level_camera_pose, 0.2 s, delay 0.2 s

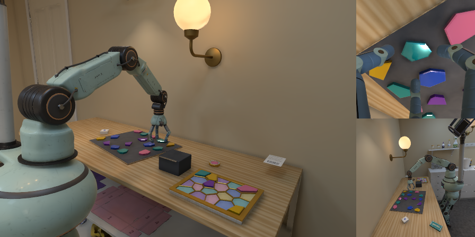R -104 419 1235, -1 100 -1, -96 0 26, 71, tips 0 -44 146, 38 21 146, -37 21 147. Base. Camera 493, 1 23 97, 100 -2 0
R474605559499600499404500526071t500500500i500500500m500500500 B500500500

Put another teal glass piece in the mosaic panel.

R474610559499600500403499526071i499500500
